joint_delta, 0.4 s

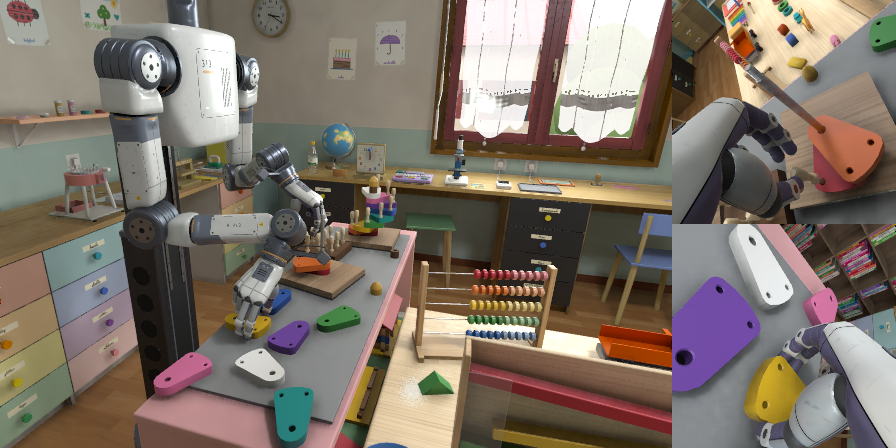R joints -4 -1 -10 98 -37 -114 92, 340 -259 825, -24 2 -97, -9 -100 0, 62, tips 15 8 125, 23 86 125, 6 83 126, -10 40 66, -22 40 59. L joints -12 11 -41 129 -23 -83 37, 347 58 935, 2 1 -100, -100 3 -2, 22, tips 15 -29 124, 23 -65 125, 6 -66 125, -10 -41 60, -22 -40 56. Torso joints 852. Base. Camera 725 -971 1322, -26 91 -32, 96 28 1

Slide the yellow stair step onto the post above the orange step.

R489510489551503490456497t500502500i500494500m500499500r500500500l500500500 L551517495481545478520501t500501500i500500500m500500500r500501505l500500503 B500500500
